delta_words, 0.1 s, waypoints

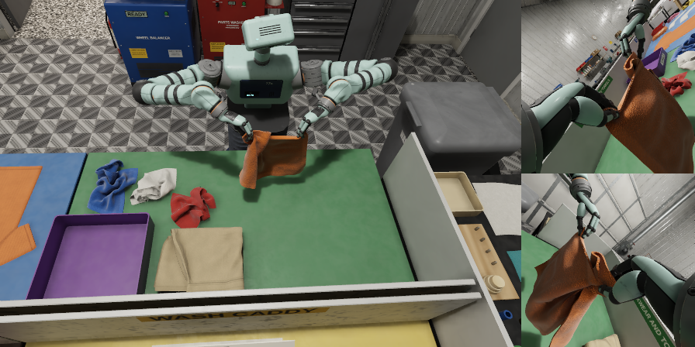R -11 820 735, 36 91 -22, 77 -42 -48, 0, tips 15 38 102, 18 54 106, 4 47 104. L 188 820 756, -29 90 -31, 60 43 68, 0, tips 18 -39 103, 20 -49 107, 6 -41 104. Base. Camera 1953, 4 81 58, 100 -5 0

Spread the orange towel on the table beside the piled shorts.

R tipaway 0t502525484i499474488m501490494 L right 2 down 2 tipaway 1 tipright 1t500470481i496528485m498507496 B503555499
